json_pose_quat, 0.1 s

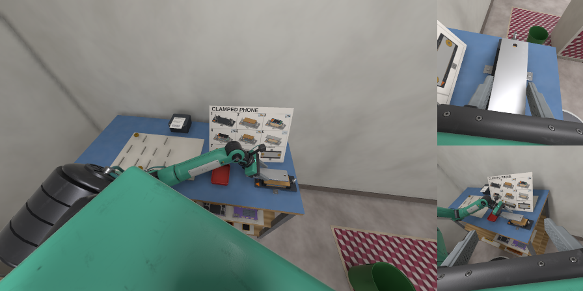R 379 -406 1373, 44 78 -45, 81 -56 -18, 110. L 528 19 949, 30 -69 -66, -92 -38 -2, 55. Base. Head 30 50. Camera 121 37 1560, 55 32 -77, 50 -87 0
{"right": {"position": [0.379, -0.406, 1.373], "rotation": [0.310, -0.775, -0.353, -0.423], "gripper": 0.110}, "left": {"position": [0.528, 0.019, 0.949], "rotation": [0.223, 0.757, -0.508, 0.346], "gripper": 0.055}, "base": [0.000, 0.000, 0.000], "head": [0.523, 0.873]}

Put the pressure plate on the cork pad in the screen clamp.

{"left": {"position": [0.530, 0.015, 0.949], "rotation": [0.223, 0.756, -0.508, 0.347], "gripper": 0.038}}
